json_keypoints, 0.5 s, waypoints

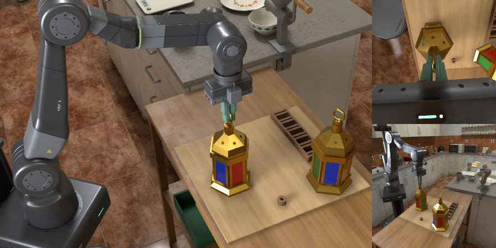R 508 245 1075, -1 0 -100, 74 67 -1, 5. Base. Camera 811 -728 1976, -30 68 -67, 94 33 -8
{"arm": {"points": [508.3, 245.5, 1194.8, 498.3, 236.7, 1074.9, 517.1, 253.5, 1074.8]}, "base": [0.0, 0.0, 0.000]}

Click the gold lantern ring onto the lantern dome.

{"arm": {"points": [506.3, 244.7, 1182.8, 498.3, 237.7, 1062.9, 513.3, 251.2, 1062.8]}, "base": [0.0, 0.5, 0.000]}
